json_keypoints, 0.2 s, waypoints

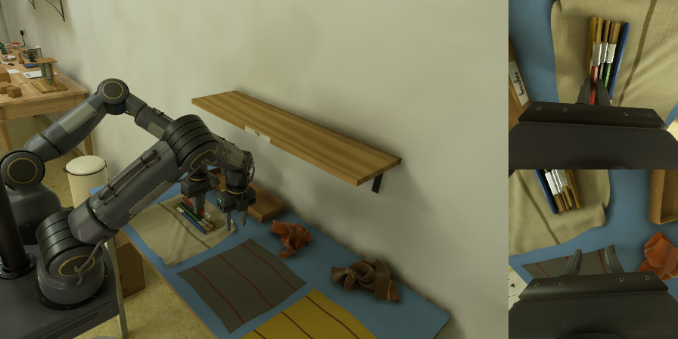R 537 -183 68, 0 0 -100, 99 -17 0, 43. L 521 -2 29, 0 -1 -100, -100 0 0, 11. Base. Camera -74 -911 784, 60 64 -48, 75 -66 6
{"right": {"points": [536.5, -183.3, 187.6, 505.5, -177.7, 67.6, 567.5, -188.5, 67.6]}, "left": {"points": [521.1, -0.1, 149.3, 505.8, -1.8, 29.3, 536.3, -1.7, 29.3]}, "base": [0.0, 0.0, 0.000]}

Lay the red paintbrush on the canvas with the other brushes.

{"right": {"points": [536.6, -183.2, 187.7, 505.6, -177.7, 67.7, 567.7, -188.5, 67.7]}, "left": {"points": [520.8, -0.2, 147.8, 497.8, -1.2, 27.9, 543.3, -1.1, 27.8]}}
